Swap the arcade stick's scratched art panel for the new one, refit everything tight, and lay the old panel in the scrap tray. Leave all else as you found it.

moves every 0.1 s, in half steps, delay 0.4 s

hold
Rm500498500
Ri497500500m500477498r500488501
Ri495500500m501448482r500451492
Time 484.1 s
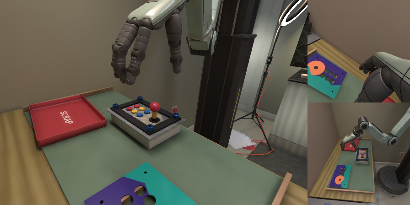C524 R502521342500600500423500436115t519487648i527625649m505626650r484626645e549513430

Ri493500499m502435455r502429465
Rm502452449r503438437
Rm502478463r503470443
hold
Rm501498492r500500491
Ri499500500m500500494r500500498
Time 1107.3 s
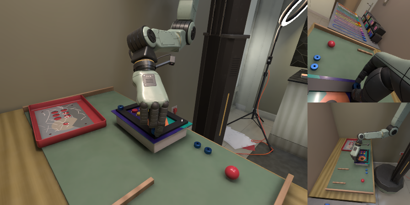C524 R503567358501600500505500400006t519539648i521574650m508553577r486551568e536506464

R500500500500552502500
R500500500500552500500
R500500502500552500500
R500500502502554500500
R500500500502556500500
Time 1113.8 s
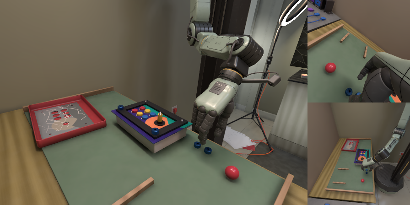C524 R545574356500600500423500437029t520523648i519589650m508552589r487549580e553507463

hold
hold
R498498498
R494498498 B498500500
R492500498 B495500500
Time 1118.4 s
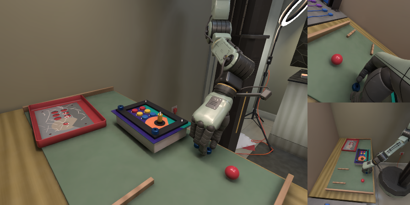C524 R545583356500600500424500435013t520533648i520579650m508552589r487549580e574504462

Rt499500500i499500500
Rt500504499i500496499m500500499r500500499
Rt501508498i501493498m500500497r500500496
Rt501510497i501491497m500500496
Rm500500496r500500496
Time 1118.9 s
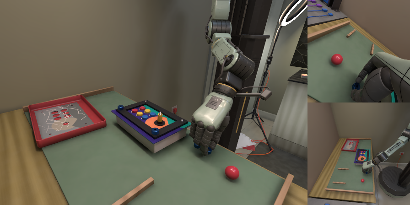C524 R545583356500600500424500435008t520536649i521575650m508552589r487549580e574504462

Rt501510498i501491498m500500496r500500497
Rt501509498m500500496r500500497
Rm500500496r500501497
Rm500500496r500501497
hold
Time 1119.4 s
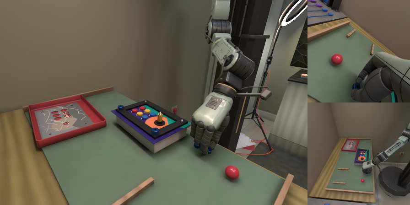C524 R545583356500600500424500435006t519538648i521574650m508552584r487549575e574504462

Rm500500496r500501497
R500496500
R500480500500494500500
R500458500500486500500m500502499r500501498
R496434504500474500500
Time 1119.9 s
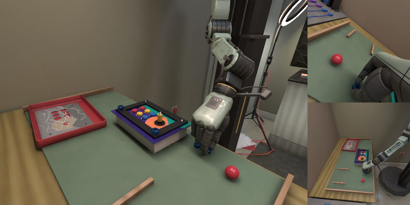C524 R545583356500600500424500435006t519538648i521574650m509552579r486550571e574504462

R492418508500462500500
R487422519500456500500
R477434527500454498500
R471444531500454498500
R465462539502456500500
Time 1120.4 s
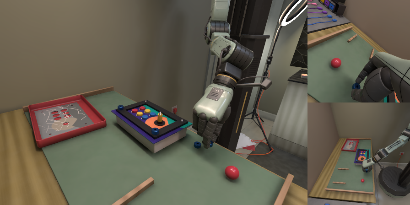C524 R544572357500600500434500425007t519538648i521574650m509554576r486551568e574506469

R462478543502456500500
R460488548500456498500
R458492548500454498500
R458496550500452500500
R458498550500452500500
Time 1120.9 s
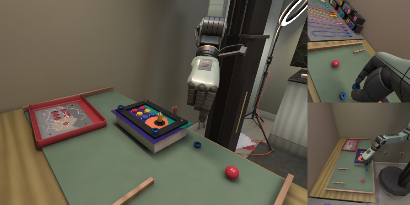C524 R536556367500600500477500403007t519538648i521574650m509554576r486551567e570508477

R454502552502450500500
R450502558502446500500
R446500562502444500500
R441500568502440500500
R437502574504438500500
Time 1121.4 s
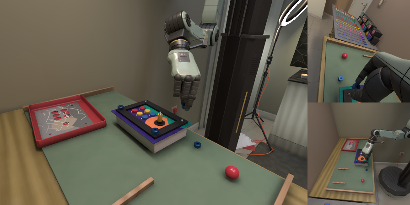C524 R525555379500600499517499402007t519538648i521574650m509554576r486551567e564507478

R431504581504440500500
R425504587504442500500
R433512579504448500500
R446522562504456500500
R466526541504464500500
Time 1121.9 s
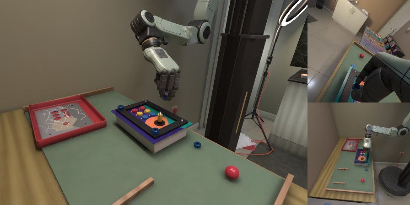C524 R509555398500600499567499426007t519538648i521574650m509554576r486551567e548503473

R483526521504470502500i502490497
R494524508504476502500
R498520502502482502500
R500514502502488500500
hold
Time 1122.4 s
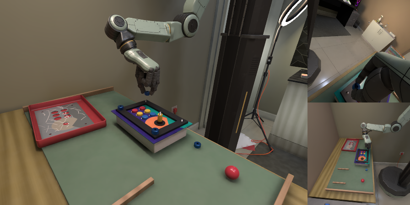C524 R494561415500600499593499464007t519538648i521574650m509554576r486551567e535496469

hold
R500500500500500502500
hold
R500500500500500500500
R500502500500498500500
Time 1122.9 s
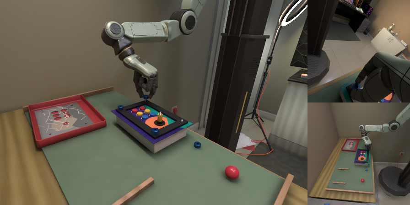C524 R494564415501600500596500473007t519538648i522574650m509554576r486551567e533495466

R500506498500494500500
R500510498500492500500
R500508500500494500500
R500506500
R500504500
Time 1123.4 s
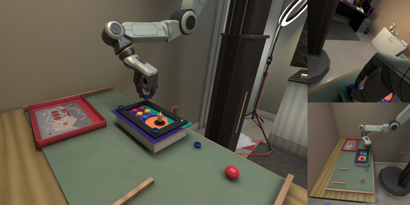C524 R494564415500600500597500475007t519538648i522574650m509554576r486551567e533494466

hold
hold
R500500500500504500500
R500500500500512500500
R500500500500522500500t502509498i501491497
